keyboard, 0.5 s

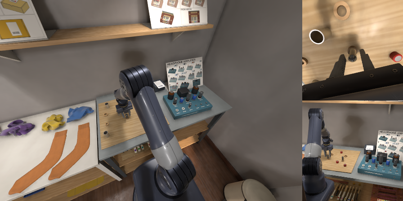R -193 666 487, 0 100 0, 90 0 43, 38. Base. Camera 1567, 0 72 70, 100 0 0

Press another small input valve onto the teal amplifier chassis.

> f6 x29
